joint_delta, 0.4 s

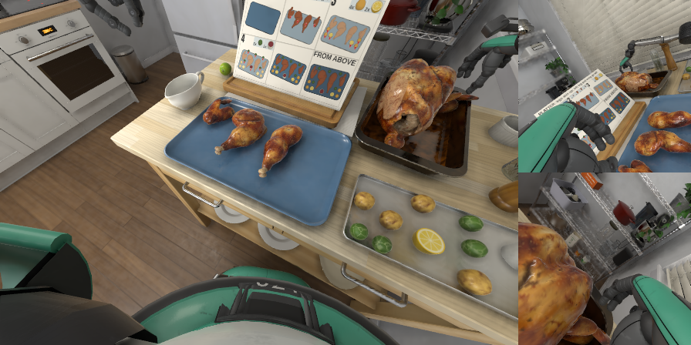R joints 76 41 -36 46 44 -63 -3, 700 -493 124, 8 -14 -99, 99 -12 10, 55, tips 15 12 124, 24 82 125, 6 82 126, -10 40 66, -21 39 60. L joints 119 65 -103 63 -26 83 120, 530 341 280, 0 -44 -90, -43 81 -39, 14, tips 15 -32 124, 24 -62 125, 6 -61 125, -10 -40 66, -21 -39 60. Torso joints 270. Base. Head 9 50. Camera 117 11 411, 55 10 -83, 15 -99 -2

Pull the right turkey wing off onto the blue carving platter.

R493495500489498515498499t500500500i500500500m500500500r500500499l500500500 L499499500499500500500501t500501500i500500500m500500500r500500500l500500500 B500500500
